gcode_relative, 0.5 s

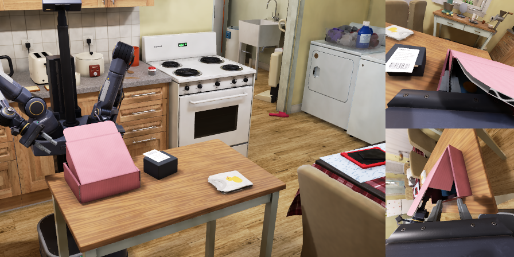R 420 -199 161, 47 66 -58, -8 -63 -78, 37. L 480 90 125, 90 3 -43, 11 -98 15, 3. Base. Camera 2121 -494 943, -79 47 -38, 50 87 3

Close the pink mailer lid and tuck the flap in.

T1 G91 G1 X5.8 Y-1.1 Z24.1 A15.8 B10.2 C7.5 S36.6
T2 G91 G1 X0.0 Y0.0 Z0.0 A0.0 B0.0 C0.0 S4.6
